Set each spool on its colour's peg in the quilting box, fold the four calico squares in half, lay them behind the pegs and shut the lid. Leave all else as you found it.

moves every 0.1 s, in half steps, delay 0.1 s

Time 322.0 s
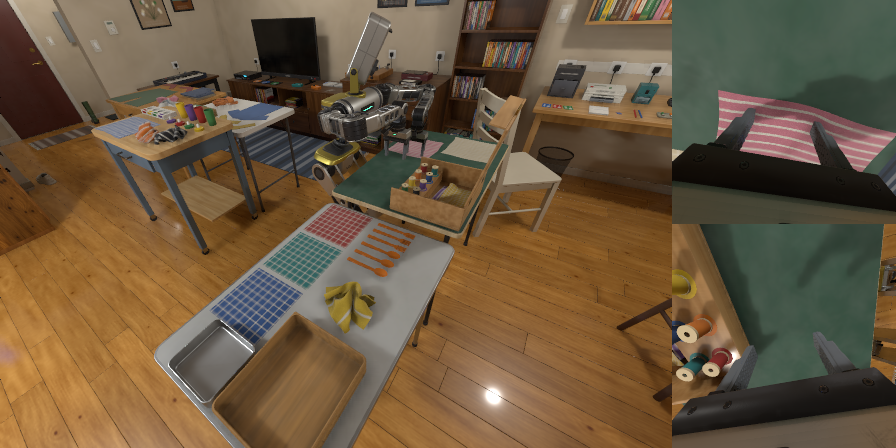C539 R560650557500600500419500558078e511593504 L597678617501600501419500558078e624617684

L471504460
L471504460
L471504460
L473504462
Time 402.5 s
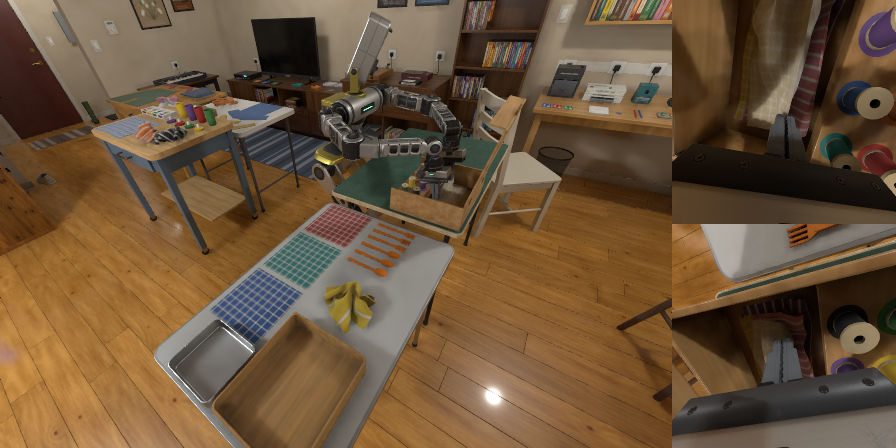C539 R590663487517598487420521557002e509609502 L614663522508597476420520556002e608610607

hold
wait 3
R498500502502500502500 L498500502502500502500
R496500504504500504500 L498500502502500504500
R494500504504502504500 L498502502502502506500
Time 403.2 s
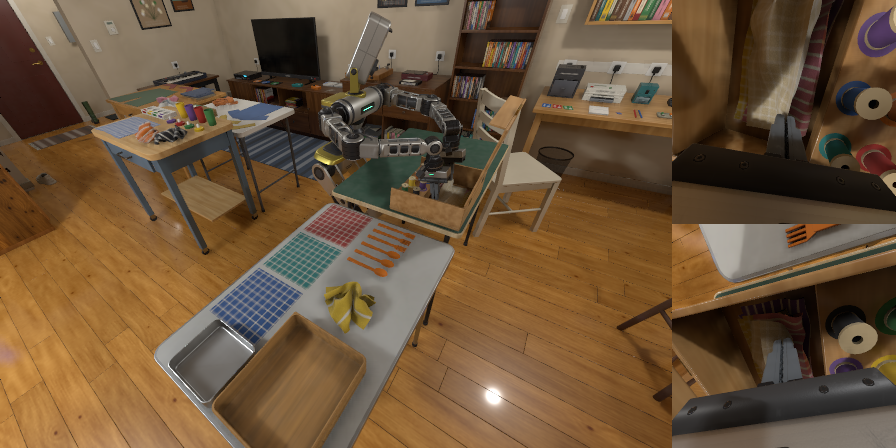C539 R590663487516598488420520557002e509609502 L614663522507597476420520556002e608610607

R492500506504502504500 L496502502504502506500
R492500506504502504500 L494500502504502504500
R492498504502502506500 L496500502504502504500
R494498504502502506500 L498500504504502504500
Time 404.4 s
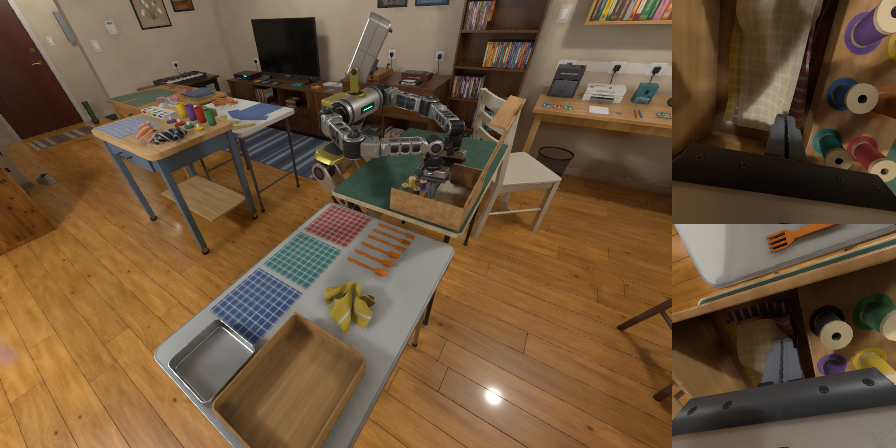C539 R586663489508599493421511560002e510608502 L612663523498598482420510559002e606610605

hold
hold
hold
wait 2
R498494502500498500500 L496494504e506488504
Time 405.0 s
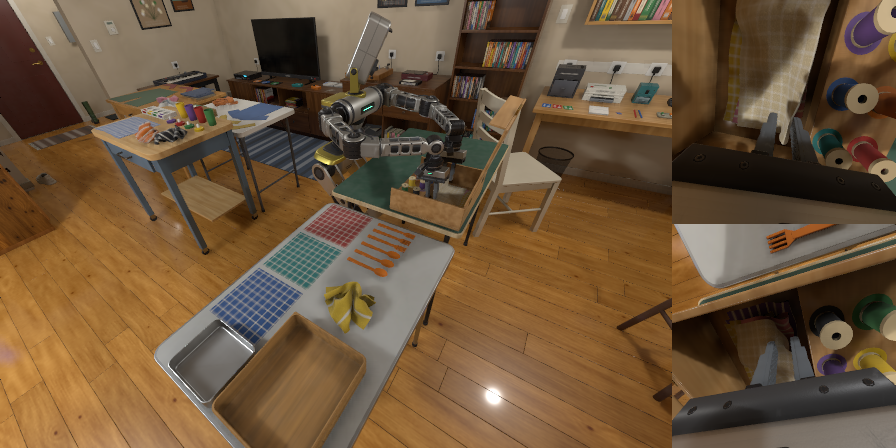C539 R586663490508599493421511560020e510608502 L612663523498598482420510559020e605610605

R494488504500496500500 L490488508500498500500e510488506
R494480504 L490480508500496498500e510486508
R498474502498498500500 L492476506500496498500
R502464500498498498500 L498462502502498496500
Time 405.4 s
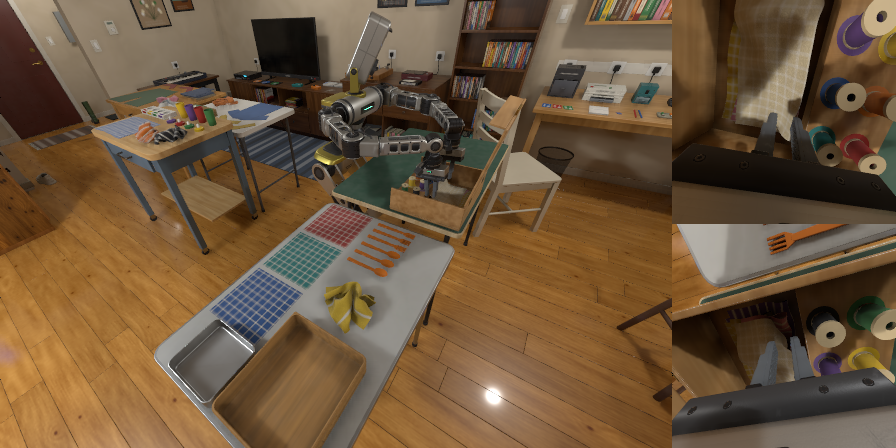C539 R586660490509599494420511559020e509607502 L611661524499598482419510558020e607608606

R506452496498498496500 L502450500502498494500
R510446494496498496500 L508442500500498492500
R520444494496498496500 L522442500498498488500
R532444492496500494500 L538444503496498484500
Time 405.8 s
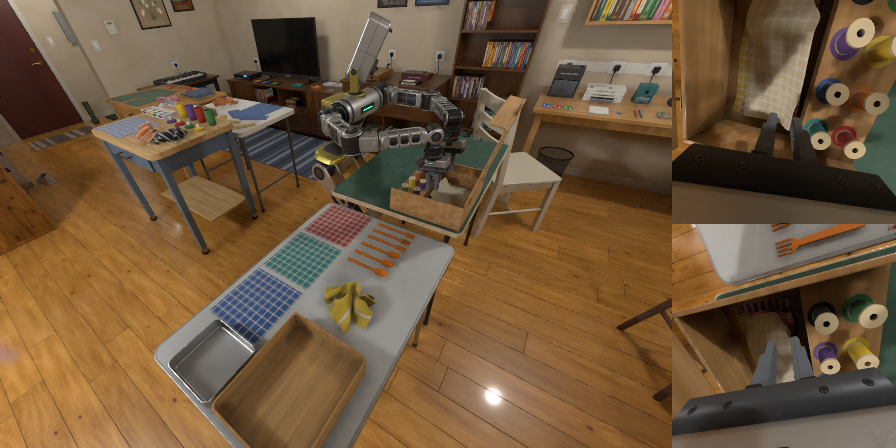C539 R587651489511599492419514557020e509604502 L611651524504598482419513557020e607603606

R538446491496500492500 L548448503496498482500
R536456491494500494500 L546456505496498484500
R528468492496500496500 L536466505496500488500
R514482496 L520482502498500494500
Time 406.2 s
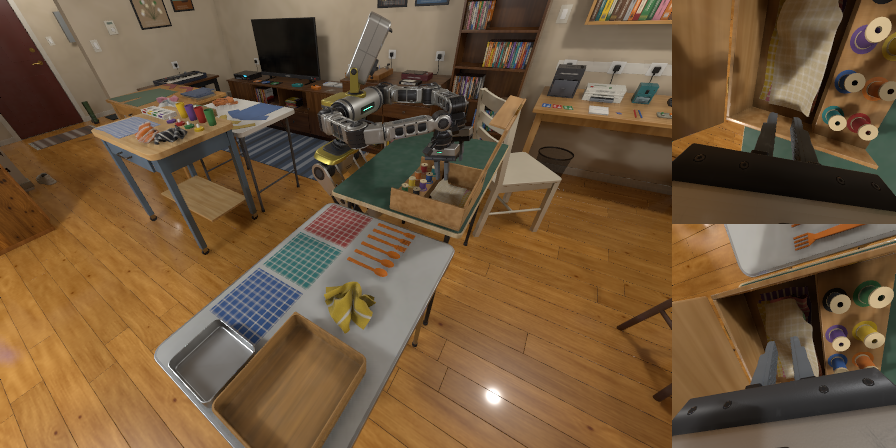C539 R594640488515598489420519557020e515599504 L620640525515597480420524555020e607597607

hold
R500500498
hold
hold
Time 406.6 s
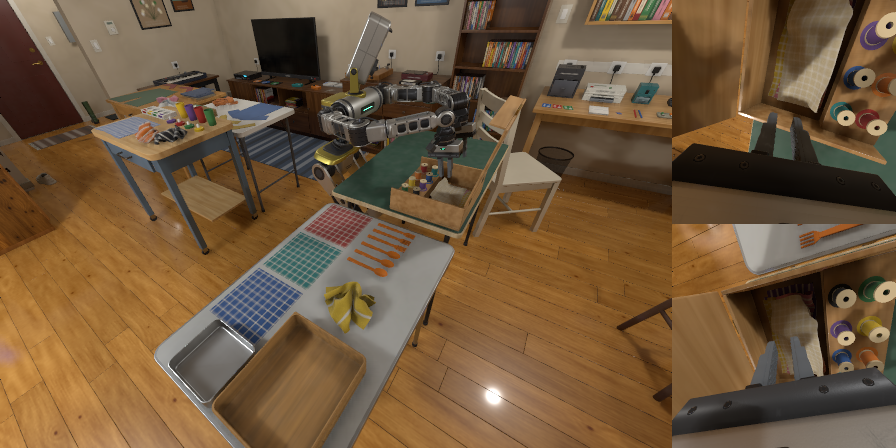C539 R596638487516598488420520557020e517598505 L622638525518596479421527555020e608596608

R498490506500504496540 L500496512498500502540
R494478512502510490540 L500492524498500504540
R492462516504514486540e468484490 L503488540496502506540e537492547
R490454518506518484526 L501484548494502508530
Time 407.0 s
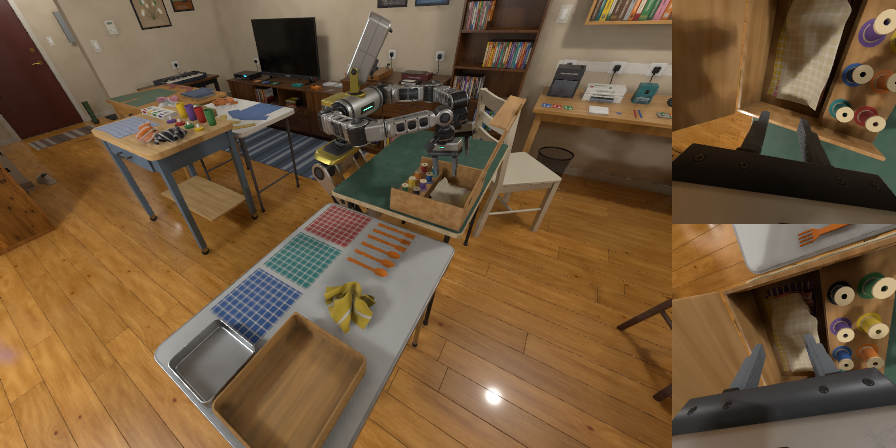C539 R595636488519597488423523559060e515597504 L623637528517596478421526555056e610596611

R488446522506522482500 L503480558494502510500
R488442526508522478500 L503480562494502512500
R490440524508524478500 L503480564494502512500
R492440522508524478500 L503482564494502512500
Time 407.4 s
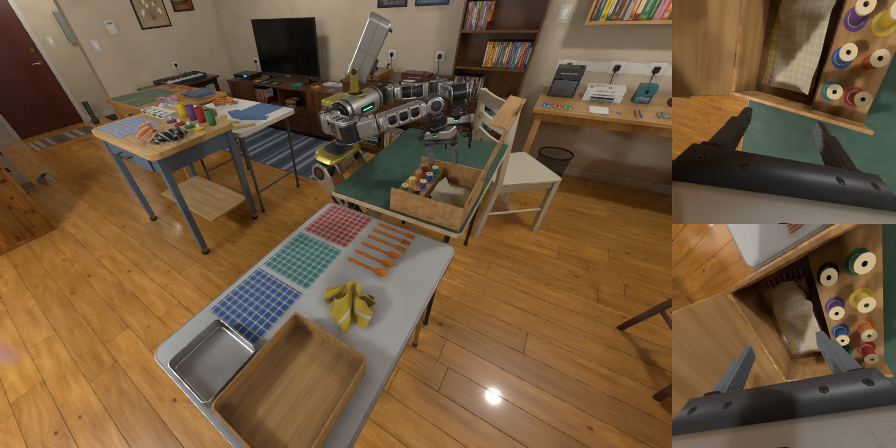C539 R593625493531595489436529571086e507594502 L623633539510596473420524555086e619595625

R496440522508524478500 L503486564494502512500
R498440518508524478500 L501490562494502514500
R504442514506524478500 L499492556494502512500
R508446510506522478500 L497496548494502512500e513508560
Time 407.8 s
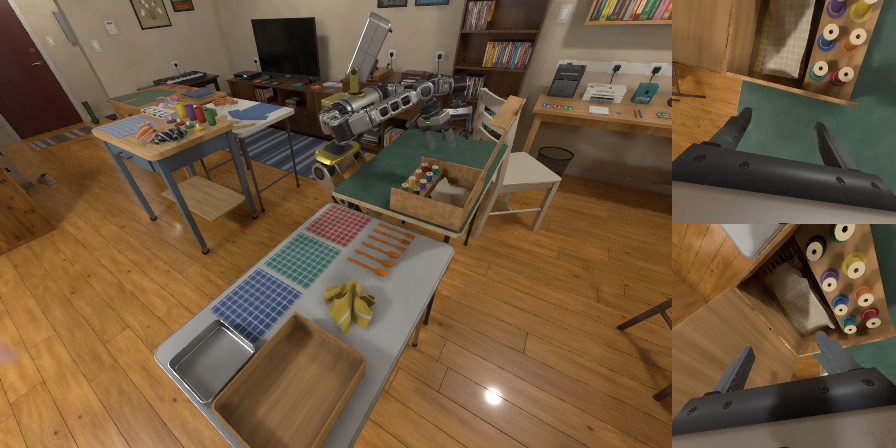C539 R592612497544589487455534583086e501591501 L624630553502595468419520555086e626597640

R512446506508522480500 L495500544492502512500
R516446504508524480500 L497502544494502512500
R520446504508524478500 L497504544494502512500
R522446504506524478500 L495506542494502512500
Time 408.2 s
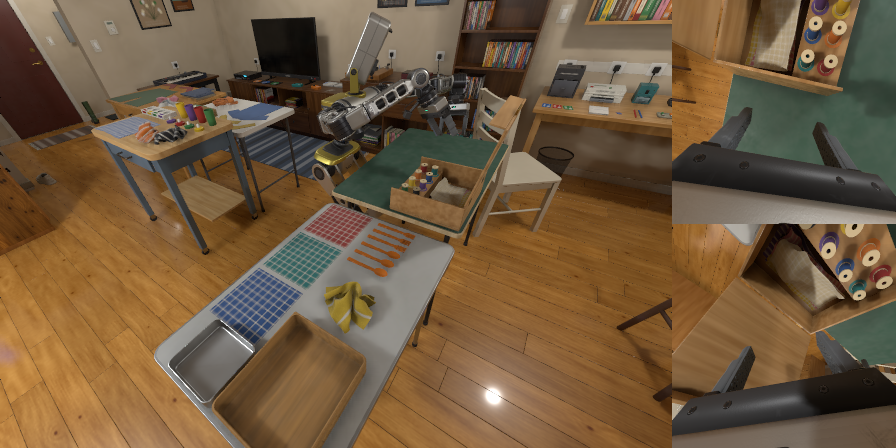C539 R594600499554582483476534591086e500588502 L623630563493593463418516555086e628600652

R522446500506524478500 L493508544494502512500
R522444500506524478500 L493508544494502512500
R522444500508524478500 L495506544492502512500
R522446500508524478500 L495506544492502512500
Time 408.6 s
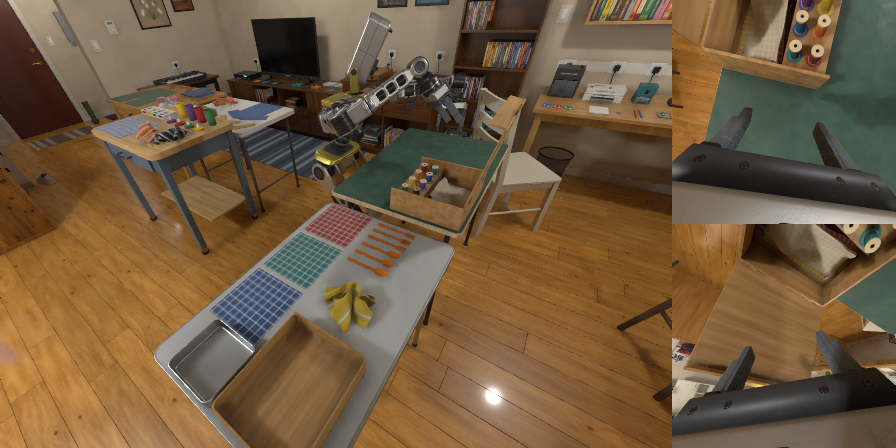C539 R599588499563574477498531595086e502584503 L622631572485590458417512555086e629604664

R522446500506522478500 L495506542494502512500
R522448500506524478500 L493508540494502510500
R522452496506524478500e510478512 L493506538494502510500
R526460494506524478500 L495506536492502512500
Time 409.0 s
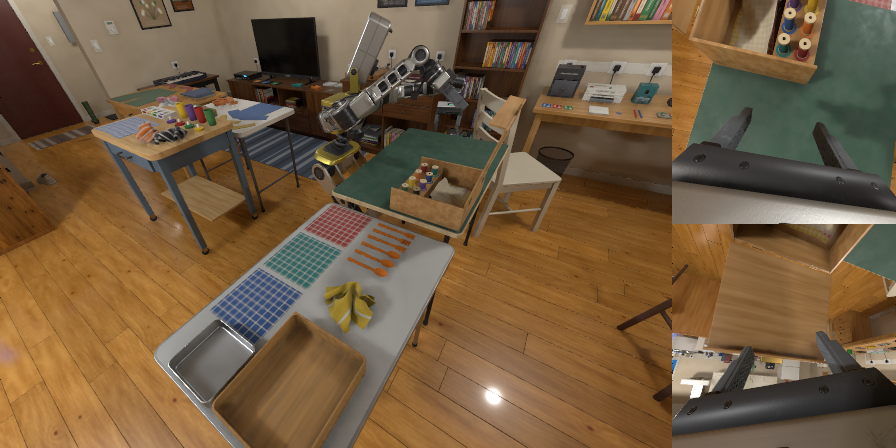C539 R603577499570565469519525595086e505581506 L621632581477586454417508556086e627607675

R530468486506522480500 L496506532494502512500
R538474485506518482500 L494506532494502510500
R546482477506518482500 L494506530494500508500
R554490471504518484500 L494508530496500508500
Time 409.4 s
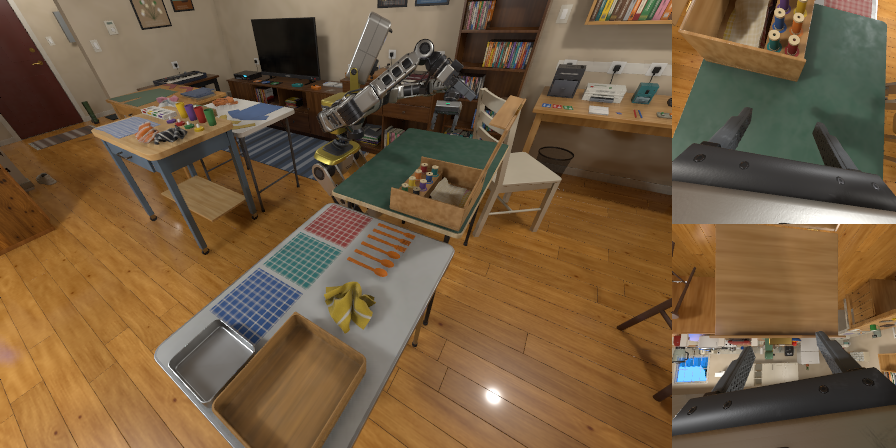C539 R610569497573556461537516591086e510577508 L619634588470581450418505557086e624609684

R561500465504516486500 L494508524496502508500
R561506463504514486500 L494506520496502508500
R559508463504514486500 L494506518496502508500
R557508465502514486500 L494506516496502506500
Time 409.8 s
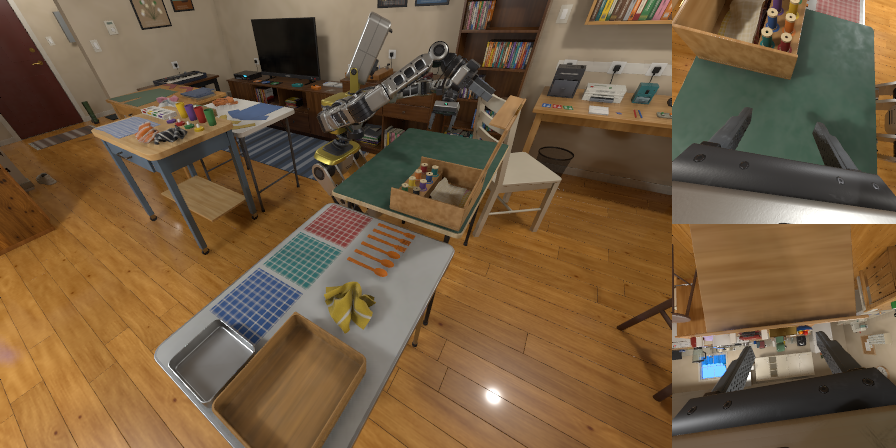C539 R622569490574550454549507587086e519578513 L618635594466578447418502557086e621611691

R548508471502512488500 L496504514496500506500
R536506477502510490500 L498504510498500504500
R518502486 L498502506
hold
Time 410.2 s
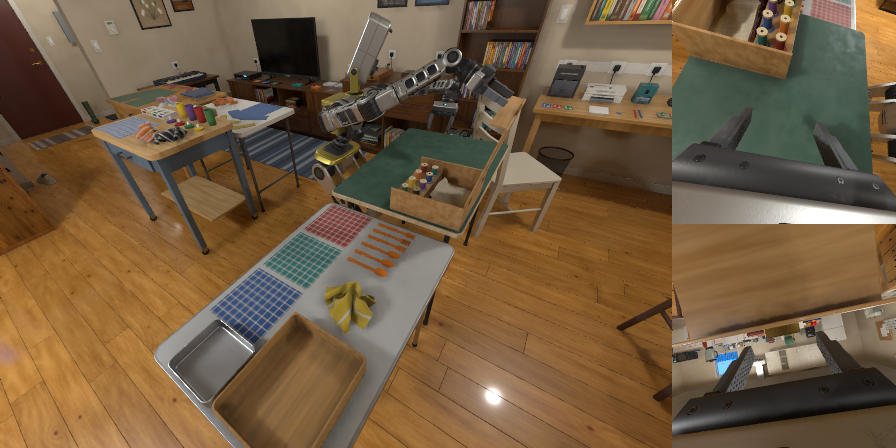C539 R632570484573545448557501582086e528579519 L617636597462575445418500557086e619611695

hold
R500500500
R502502498500500500490
R508508492
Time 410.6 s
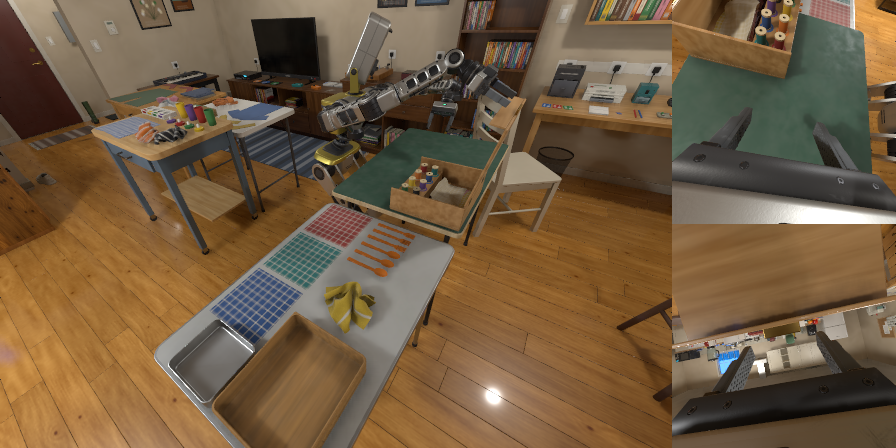C539 R633570483573544448558500582086e529579519 L617636597462575445418500557086e619611695

R514516488
R518520484
R518520482
R516516486
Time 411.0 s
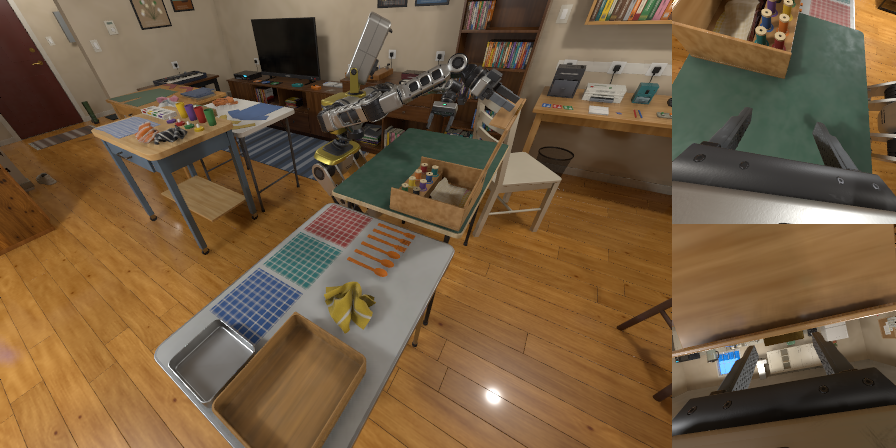C539 R636573480573544448558500582076e531580520 L617636597462575445418500557086e619611695

R514514488
R514512490
R512510490
R508506494
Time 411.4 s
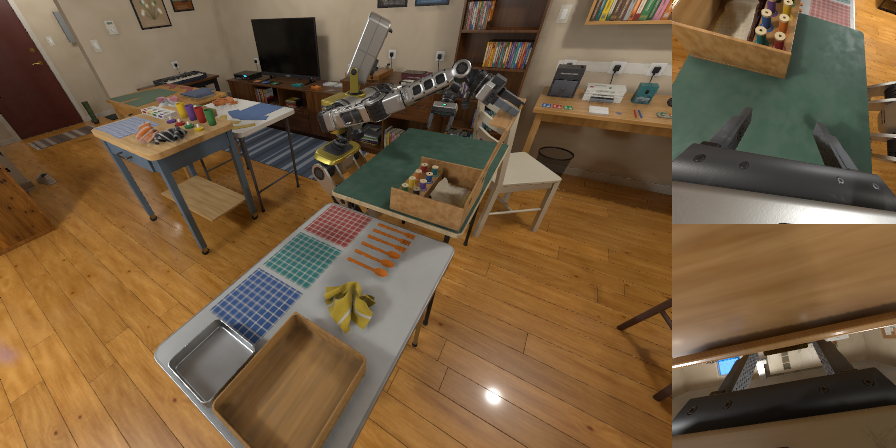C539 R639576478573544448558500582076e535582523 L617636597462575445418500557086e619611695

hold
hold
hold
R500504500500500502492
hold
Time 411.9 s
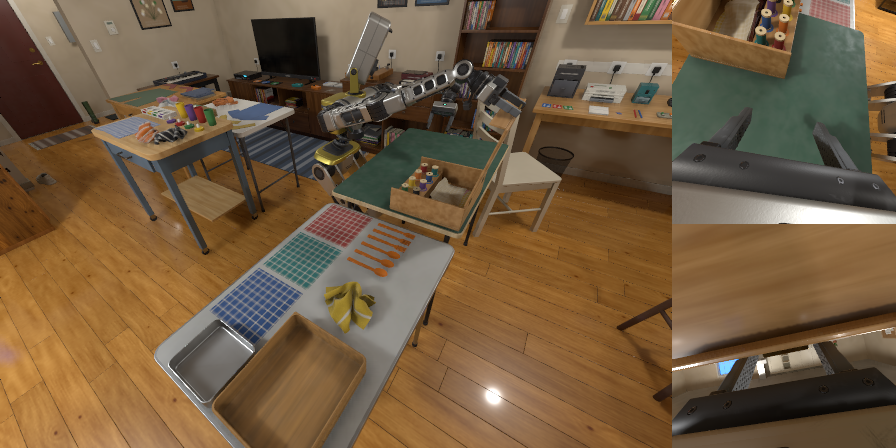C539 R640576477573544448558500582076e536582524 L617636597462575445418500557086e619611695

R498504498500502500492
hold
R498504498500500502492
hold
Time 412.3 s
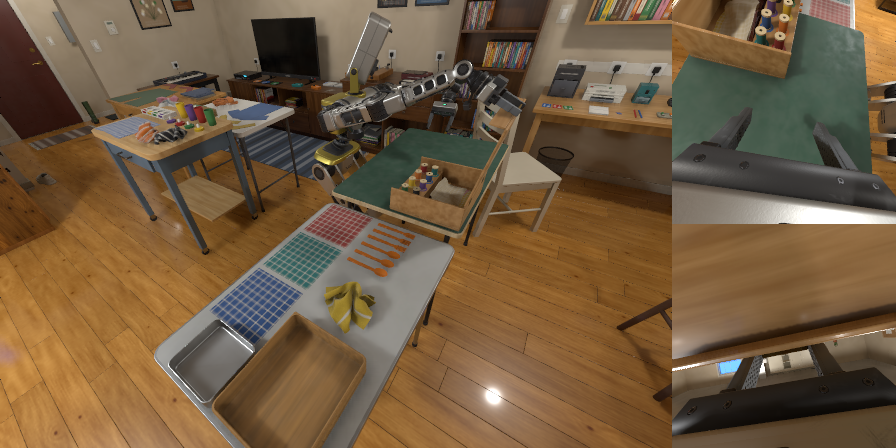C539 R640576478573543448558500581060e536582524 L617636597462575445418500557086e619611695

hold
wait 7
R492502502
R486500508502500504500
R480498512
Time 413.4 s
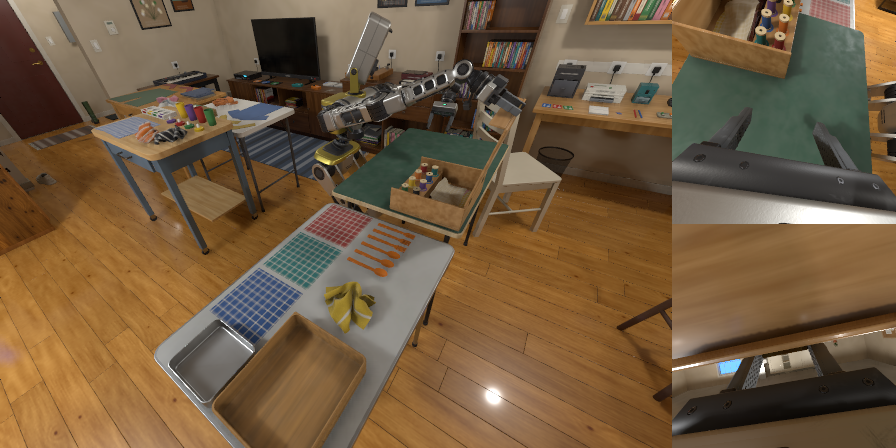C539 R640576478573543448558500581060e536582524 L617636597462575445418500557086e619611695

R476498516504500506500
R472498518504500506500
R468500520504500506500
R466500521504500506500
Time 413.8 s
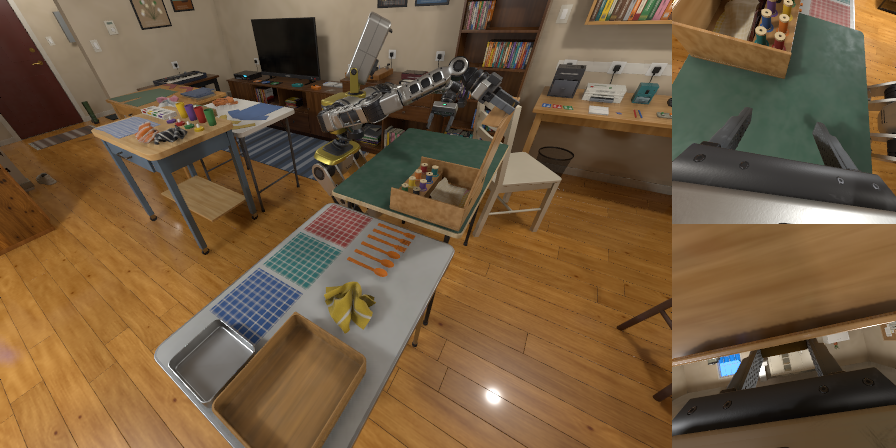C539 R635576481572546448558500581060e531581520 L617636597462575445418500557086e619611695

R464502523504500506500
R462504523504500506500
R462506525504500506500
R462508525506500508500
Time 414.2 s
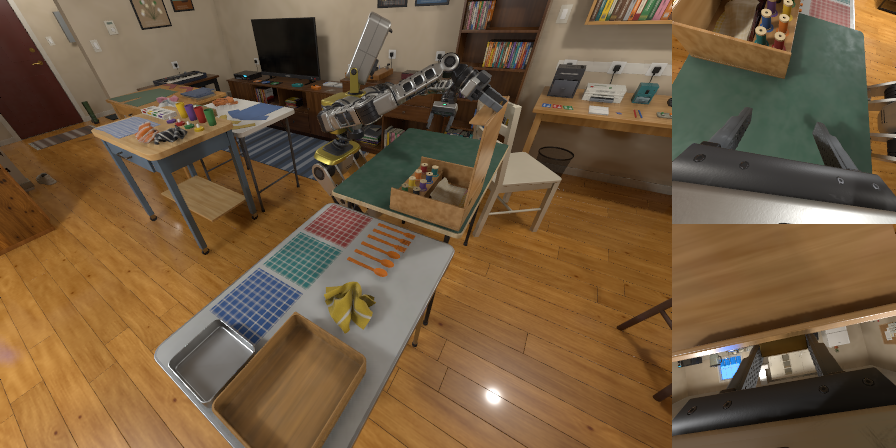C539 R628575486571549449558500581060e524581514 L617636597462575445418500557086e619611695

R462508525506500508500
R462510525506500508500
R462512523506500508500
R464512523504500508500
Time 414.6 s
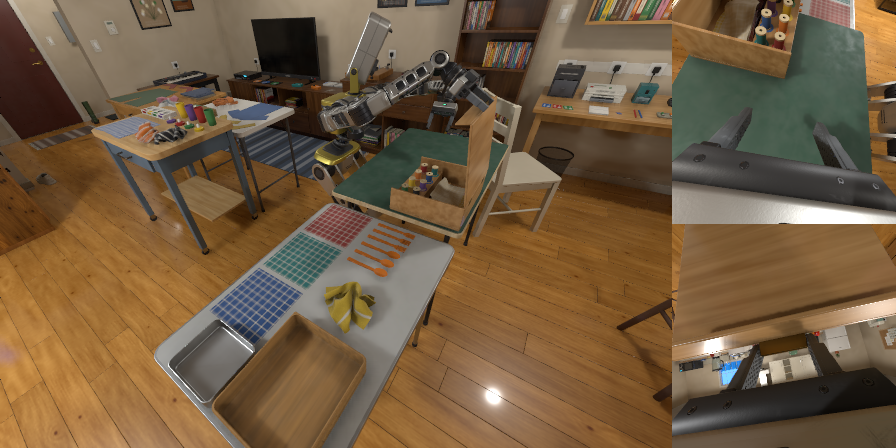C539 R620576492569553451558500582059e518580511 L617636597462575445418500557086e619611695

R466514521504500508500
R468514520504500508500
R470514520504500508500
R474514516504500506500
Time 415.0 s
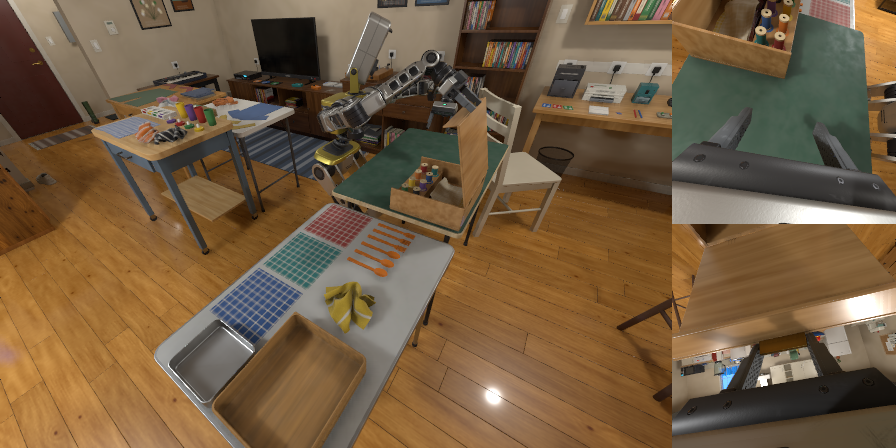C539 R612579497567556452558500582060e513581508 L617636597462575445418500557086e619611695

R476512514
R480512512504500506500
R484510508
hold
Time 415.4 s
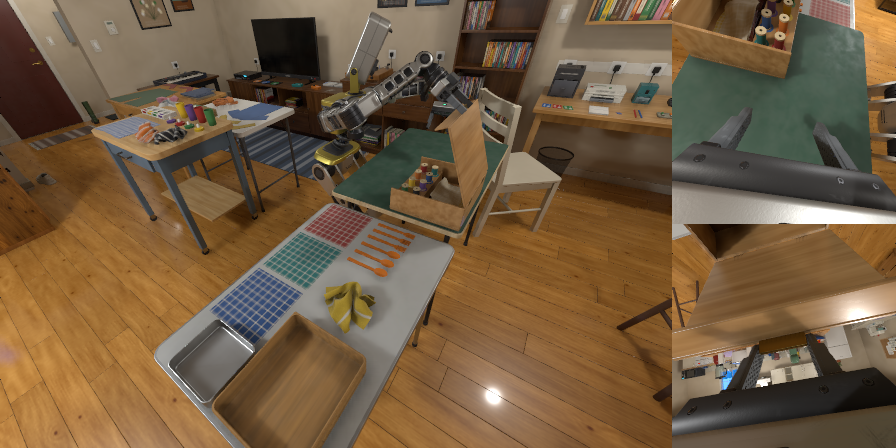C539 R607581501566559453558500582060e510581507 L617636597462575445418500557086e619611695

hold
R500502498
hold
R498502498
R494504500
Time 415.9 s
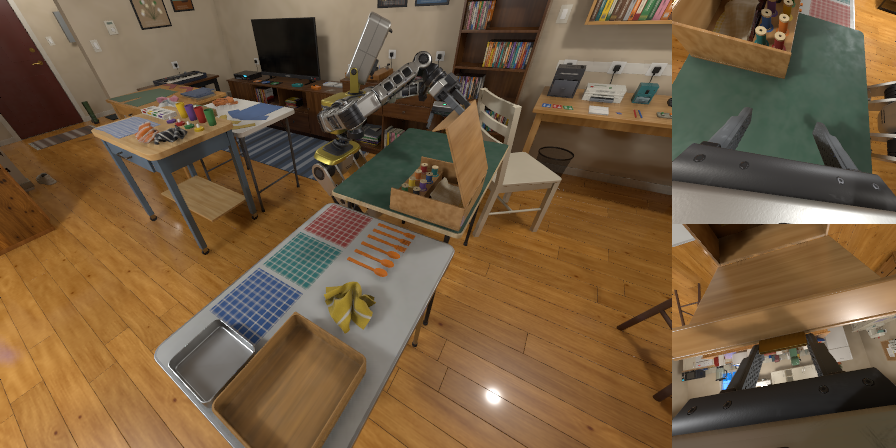C539 R606581501566560454558500582060e509581507 L617636597462575445418500557086e619611695

R490508504500500500500
R484512508
R480514510500500500500
R478516512498500500500
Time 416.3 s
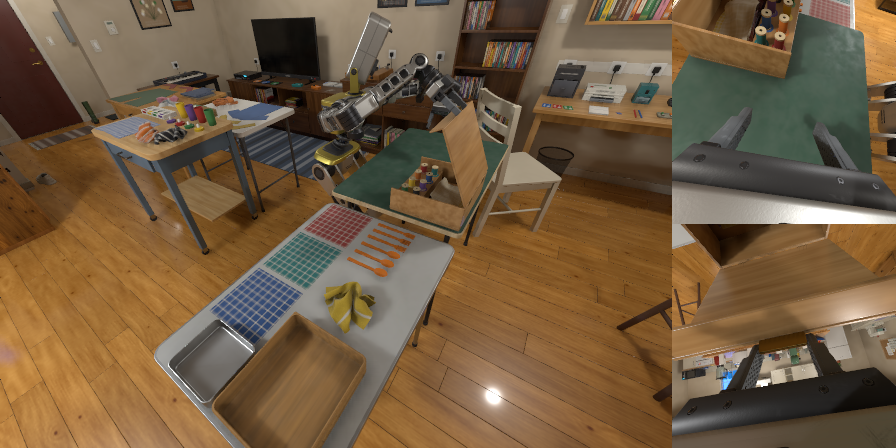C539 R604583503566558453558500582060e507582506 L617636597462575445418500557086e619611695

R476518514498500498500
R474522516e474504492
R472524516500500500500
R472526518498500498500
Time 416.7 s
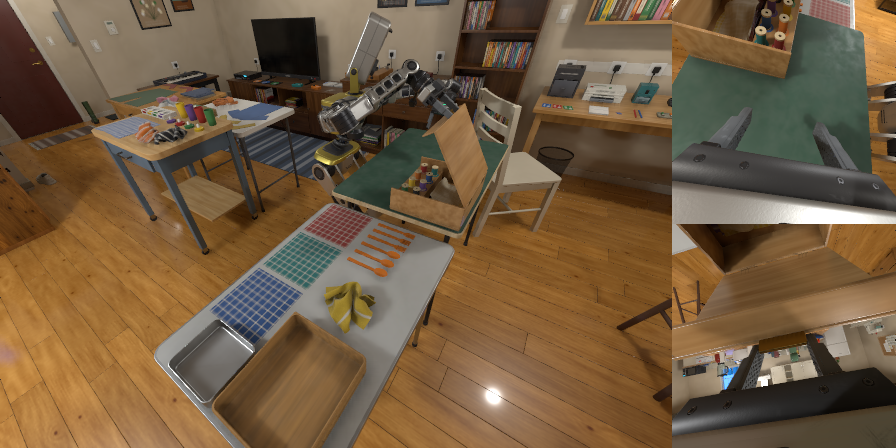C539 R599586506568556452558500582060e502584503 L617636597462575445418500557086e619611695

R470528518498500498500
R470530518498500500500
R472530518498500500500
R470532518498500498500
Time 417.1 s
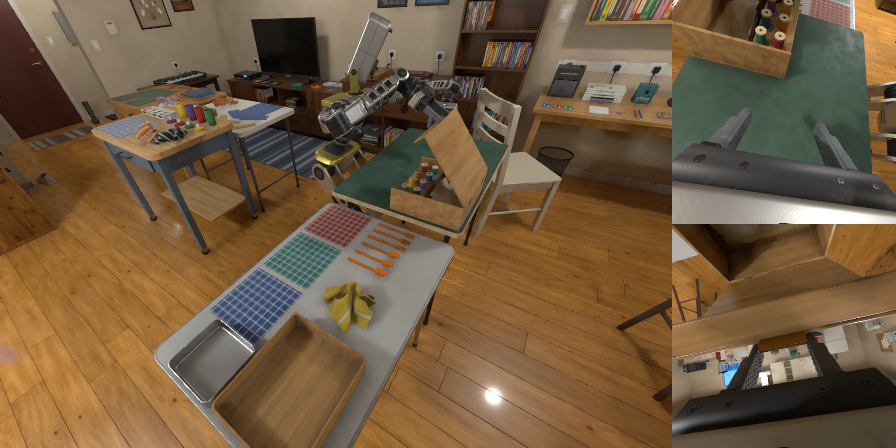C539 R593591511569553451558500582060e497586502 L617636597462575445418500557086e619611695

R472534516498500498500
R474534516498500498500
R474534514
R476534514498500500500
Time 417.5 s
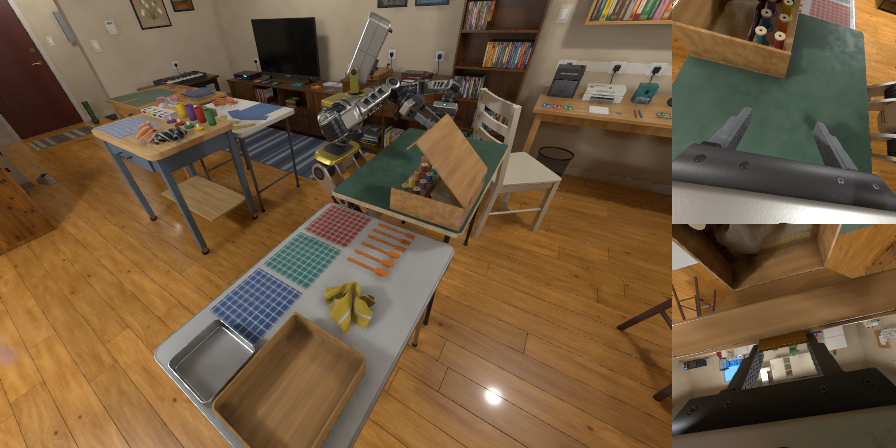C539 R586598516571549450558500582060e493590500 L617636597462575445418500557086e619611695

R478534512498500498500
R480532510498500498500
R482530508498500500500
R486526508500500500500
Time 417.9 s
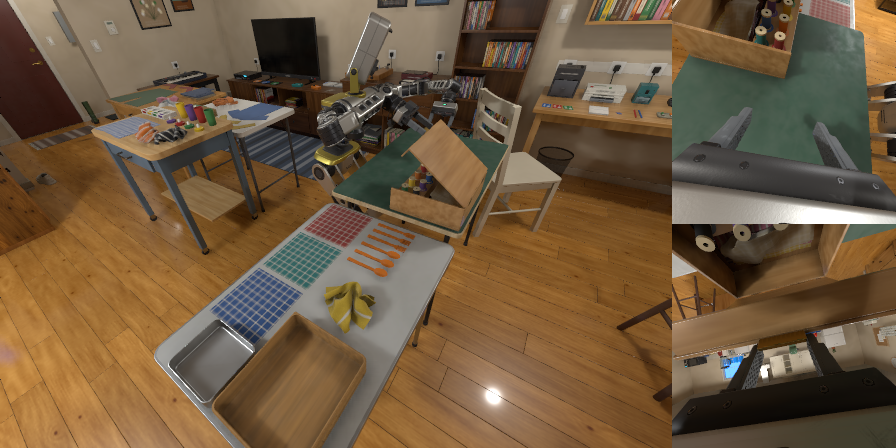C539 R582605519573546449558500582060e490593499 L617636597462575445418500557086e619611695

R486524506500500500500
R490520504e490502498
R492516502500500500500
R496510500500500500500
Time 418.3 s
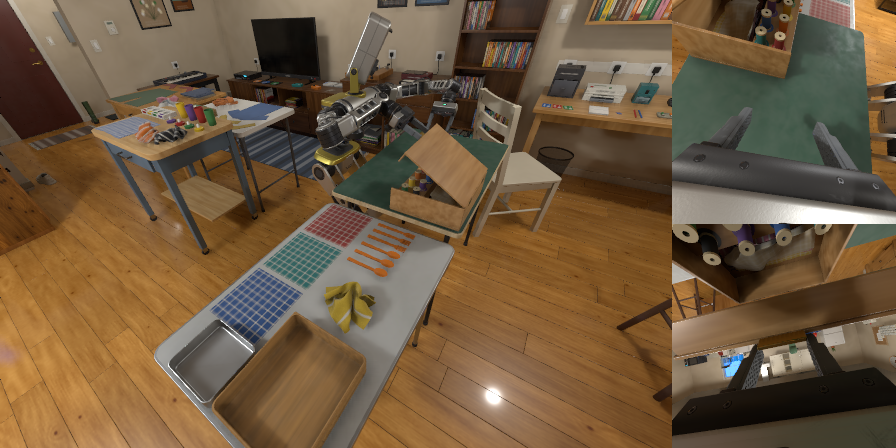C539 R579609521573545448558500582060e488595499 L617636597462575445418500557086e619611695

R498504498
R500500496
hold
L500500498500500502460
L498498488498498508460
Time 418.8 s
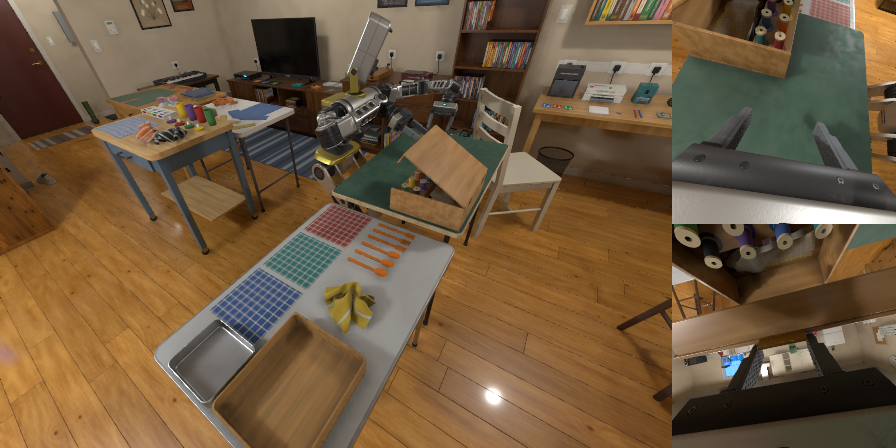C539 R579610521573544448558500582060e488595498 L617636597462575445418500557086e619611695

L496496476496498512460
L495494464496496518460
L491490454494494524460e514508468
L491490448494494528460e514506468
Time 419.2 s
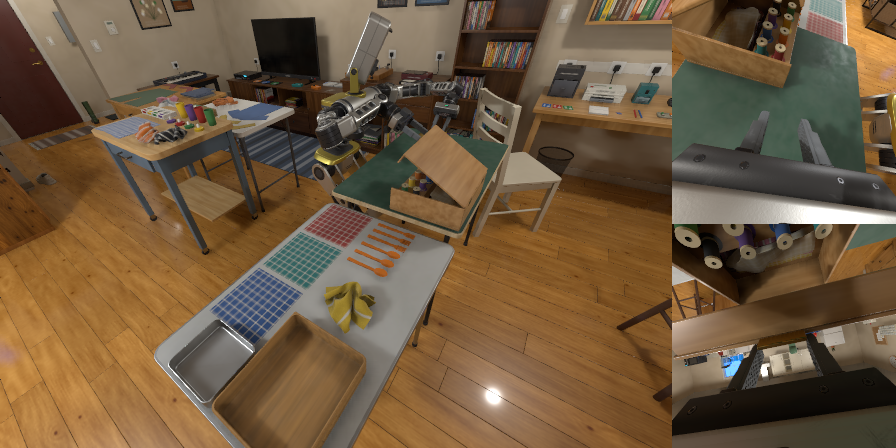C539 R579610521573545448558500582060e488595499 L616635592455569443417493556026e621612692

L493490448494494528500
L493488446492494528500
L493488446492494530500
L493490446492492530500
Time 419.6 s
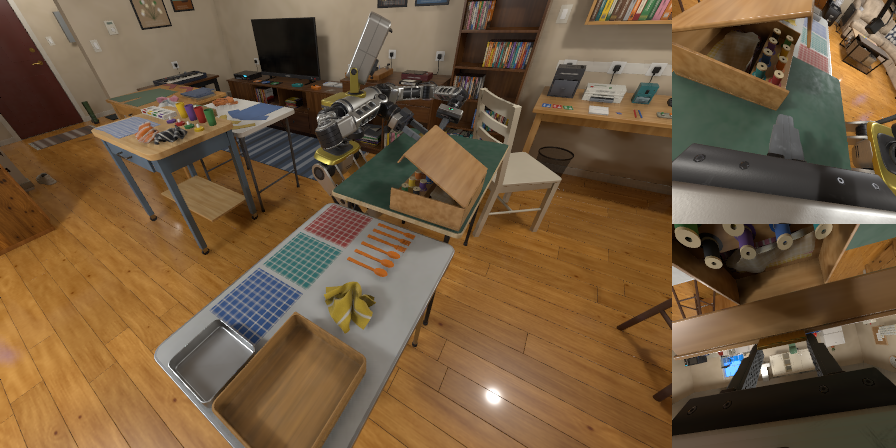C539 R579610521573545448558500582060e488595499 L614633580445555437418478553000e624615684

L493490446494492530500
L493488446494494528500
L493488446492494528500
L493488448492492528500
